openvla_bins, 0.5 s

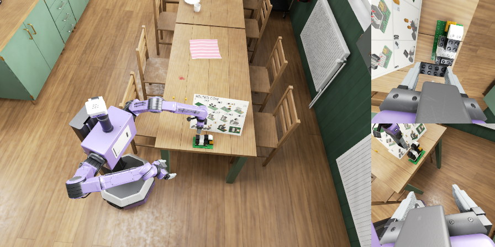R -101 268 1421, 48 10 87, 61 68 -41, 94. L 103 36 1810, -5 54 84, -8 83 -55, 63. Base. Camera 2431, 4 -55 -84

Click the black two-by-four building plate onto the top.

128 128 128 128 128 128 255 155 155 129 128 127 126 143 128 128 128
